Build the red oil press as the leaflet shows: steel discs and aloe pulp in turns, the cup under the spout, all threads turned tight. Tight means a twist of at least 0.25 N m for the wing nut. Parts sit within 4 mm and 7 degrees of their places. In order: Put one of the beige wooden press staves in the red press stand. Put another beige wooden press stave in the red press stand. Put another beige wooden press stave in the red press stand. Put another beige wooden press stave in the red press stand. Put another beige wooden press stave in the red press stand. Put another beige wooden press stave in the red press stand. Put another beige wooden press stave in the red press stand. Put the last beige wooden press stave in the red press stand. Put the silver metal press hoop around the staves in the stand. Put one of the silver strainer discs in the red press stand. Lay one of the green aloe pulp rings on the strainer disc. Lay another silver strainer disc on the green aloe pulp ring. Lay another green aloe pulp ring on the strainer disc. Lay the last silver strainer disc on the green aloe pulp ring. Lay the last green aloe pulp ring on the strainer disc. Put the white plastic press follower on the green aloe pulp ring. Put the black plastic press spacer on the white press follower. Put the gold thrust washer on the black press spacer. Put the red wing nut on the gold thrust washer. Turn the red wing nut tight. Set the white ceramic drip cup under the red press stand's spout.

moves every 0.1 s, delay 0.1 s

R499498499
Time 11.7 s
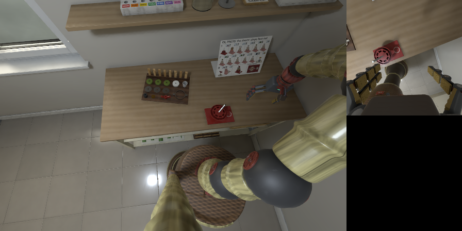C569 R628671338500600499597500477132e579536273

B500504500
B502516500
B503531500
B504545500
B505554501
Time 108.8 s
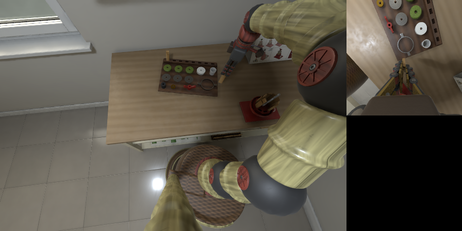C569 R577645366499600501543500590006e559533274

R550480458499506499500
R550478459499507499500
R550476459499507499500
R549473460499506499500
R548472460499506499500
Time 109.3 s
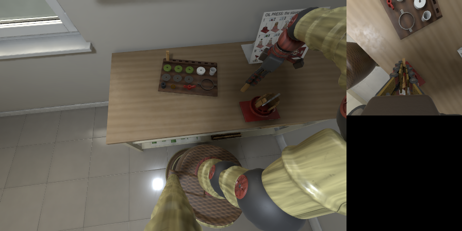C569 R604633343499600501554500584006e561527255

R546472462498506499500
R542477465498505499500
R536490471499504499500
R528505477499504499500
R519523484
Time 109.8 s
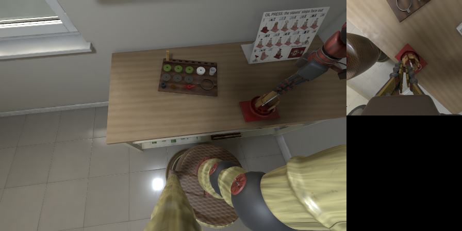C569 R623627327499600500561500579006e561526250

R511534491
R505539496500501499500
R501536498
R499525498
R498515498
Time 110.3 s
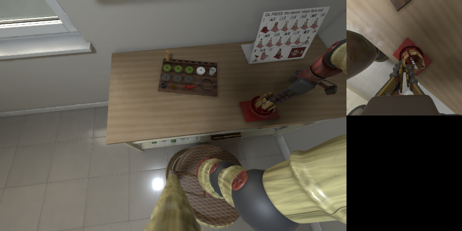C569 R626645324500600500562501578006e566529253

R499505499
Re505498506
R500499500
hold
hold
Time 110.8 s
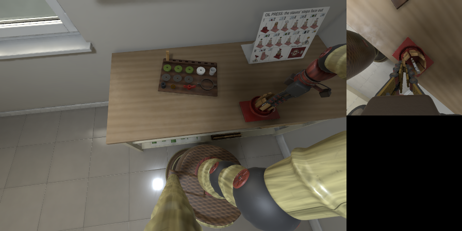C569 R626647324500600500562500578006e566528254

R499502499
R499506499
R499509499
R499509500
R499509499
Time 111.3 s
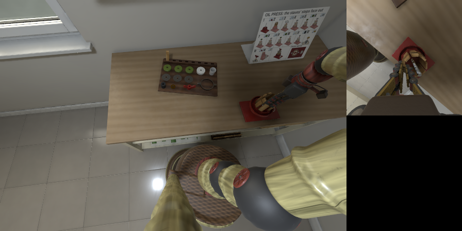C569 R626650324500600500562500578006e567529256

R499509499
R500508499
R500506499
R499503499
hold
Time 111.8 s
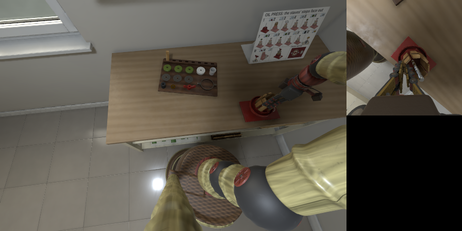C569 R626654324500600500562500578006e569530257

hold
R499501499500500500510
R499501499500500500509
hold
hold
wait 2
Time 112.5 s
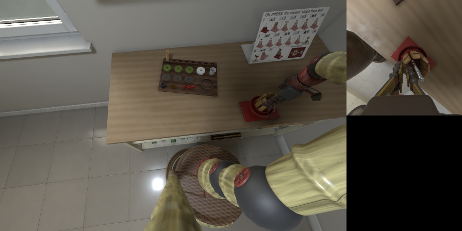C569 R626655324500600500562500578013e569530258

hold
hold
hold
hold
R500499499
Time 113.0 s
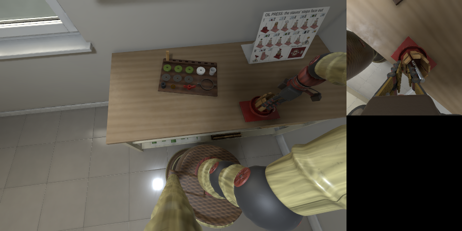C569 R626655324500600500562500578015e569530257

hold
R499499499
R498499499
hold
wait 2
R499493499
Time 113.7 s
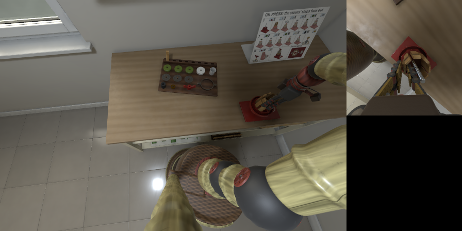C569 R626655324500600500562500578015e569530257

R499487499
R498476500
R495469502500499500513
R487469508500497500500
R477476515500495501500
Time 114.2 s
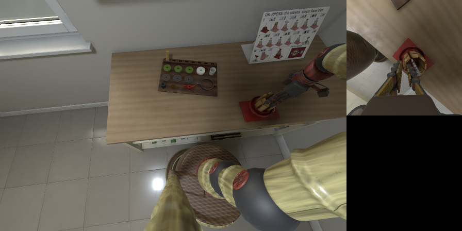C569 R624645325500600500561500579015e566528254

R465487524500493501500
R455494531500491500500
R448499535500490500500
R446501537500490501500
R445503538500490501500
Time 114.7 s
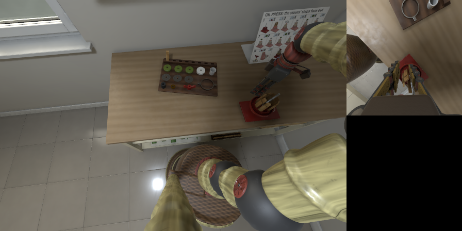C569 R601641342501600499548500588028e561528257

R446504539501490501500
R446506538501490501500
R446508538501491502500
R447511538501491502500
R448513538501492501500
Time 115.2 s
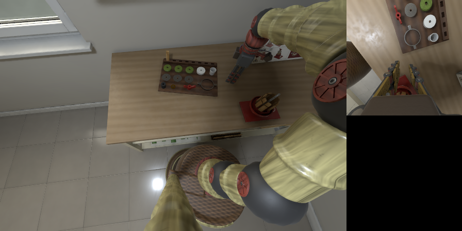C569 R574645362500600499532501595028e558531269

R448515538501493501500
R449518538501493501500
R450520538501494501500
R451521537501495501500
R451519538502495502500
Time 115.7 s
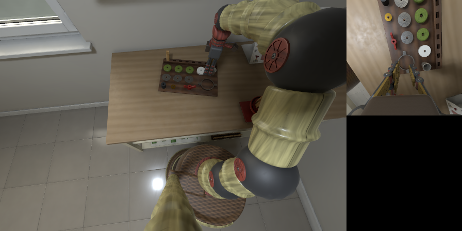C569 R548654381501600498521501598028e550539288

R451517539502495502500
R450512541501496501500
R450509541501496501500
R450504542501497501500
R451500543501497501500
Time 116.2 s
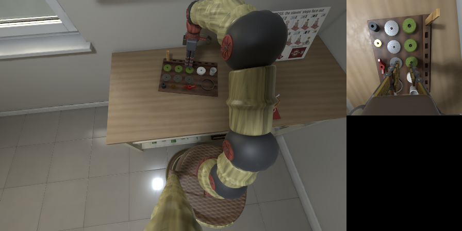C569 R524660400500600499514501599028e542549303

R451495544
R453493542501498501500
R459491538
R465490532502499501500
R475491524
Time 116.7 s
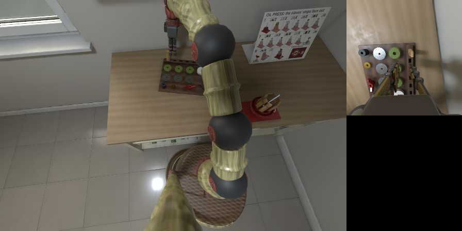C569 R499657422500600499511501599028e528570323

R483494516
R492500508
R497505502
hold
R501500499
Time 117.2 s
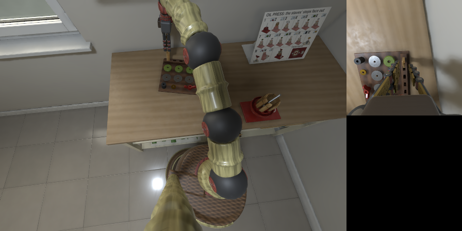C569 R494658427500600500511500599028e525576327

hold
hold
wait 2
R502498498
R502497497
hold
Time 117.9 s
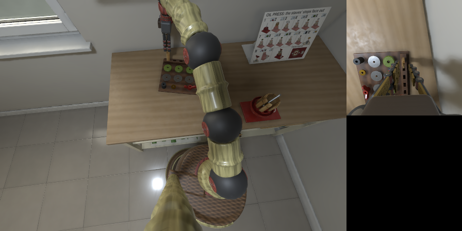C569 R494658427500600500511500599028e525576327

hold
R501499498
hold
R501500498
R501504498
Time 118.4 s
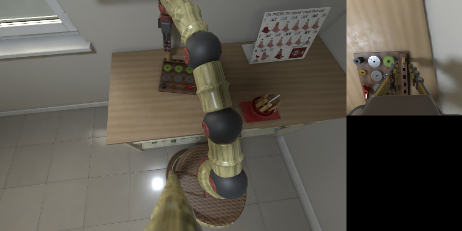C569 R494658427499600500511500599028e525576327

R501510498
R501516498
R501517498
R501512498
R501505498
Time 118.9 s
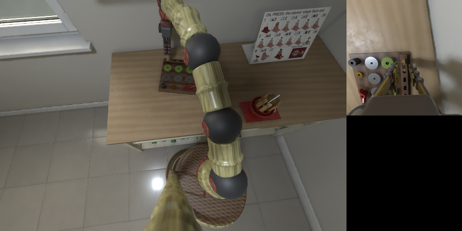C569 R494666427500600500511500599028e525578327

R501500498
hold
R501498498500500500472
hold
hold
hold
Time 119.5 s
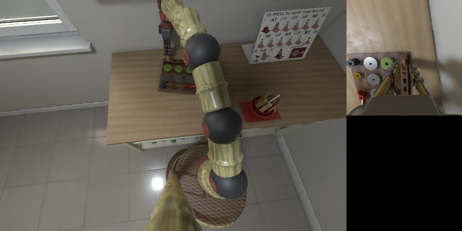C569 R494667427500600500511500599028e525578328

hold
hold
hold
hold
hold
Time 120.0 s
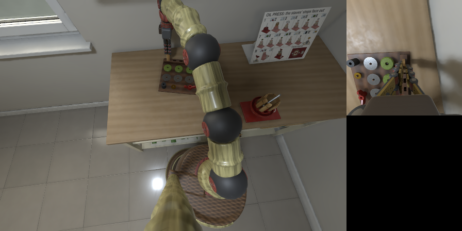C569 R494667427500600500511500599007e525578328

hold
hold
hold
R501493499
R501487498
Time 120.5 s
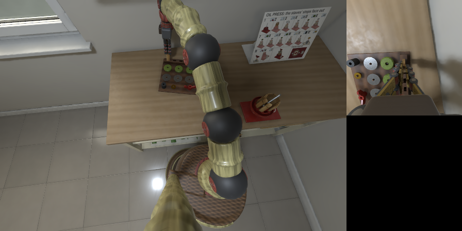C569 R494667427500600500511500599006e525578328

R502478497
R503474493
R509478484500499500500
R516485473
R526488462500498500500
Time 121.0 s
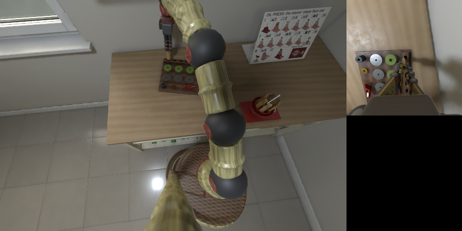C569 R498657421500600500510500600006e528568321

R533486454
R539484450499498500500
R542483450499497500500
R546483453499497500500
R549483455499498499500
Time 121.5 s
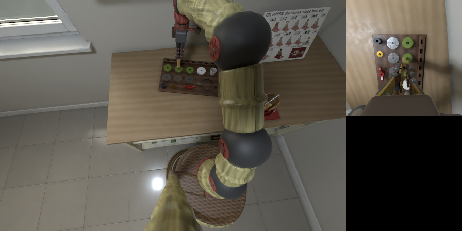C569 R517650398499600501506499600006e539546300

R552481458499498499500
R553480461499497499500
R555479463
R556479465499498499500
R556479465499498499500
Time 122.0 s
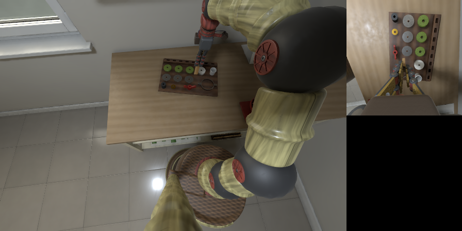C569 R541642380499600501502499600006e548536284

R556479465499497499500
R557479465499497499500
R557478465499497499500
R557479465499498499500
R556479465499498499500
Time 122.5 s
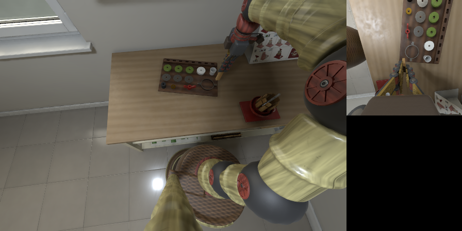C569 R571632361499600501497499600006e556528263

R556479465499498499500
R557478465499498499500
R558478465499497499500
R557479465
R557480465499498499500
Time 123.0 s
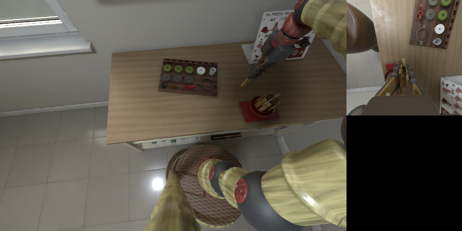C569 R599622343498600500493500600006e559526252

R557480465499498498500
R556481465499497498500
R553485467
R546497471499498499500
R537511477
